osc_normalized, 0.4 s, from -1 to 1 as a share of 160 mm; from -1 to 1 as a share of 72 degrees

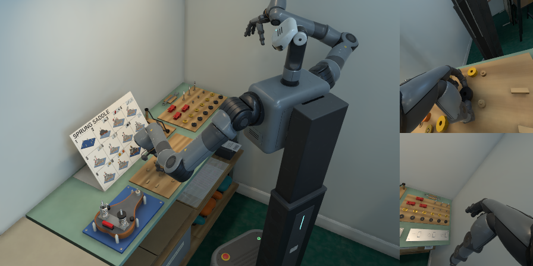R 551 -254 501, 0 0 -100, 100 0 0, 96, tips 17 -13 122, 29 106 123, 6 107 125, -18 107 121. L 390 337 10, -1 1 -100, 46 89 0, 17, tips 17 -23 108, 26 -68 109, 6 -44 70, -13 -40 61. Base. Camera -789 953 1287, 65 -44 -62, -54 -84 3

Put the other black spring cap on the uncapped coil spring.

[0.000, 0.000, 0.000, 0.000, 0.000, 0.000, -1.00, 0.000, 0.000, 0.000, 0.000, 0.000, 0.000, 0.000, 0.000, 0.000, 0.000, 0.000, 0.000, 0.001, 0.004, 0.063, -0.002, -0.003, 0.003, 0.98, 0.000, 0.000, 0.000, -0.006, 0.007, -0.001, 0.000, -0.001, -0.028, 0.000, -0.003, -0.017, 0.000, 0.000, 0.000]
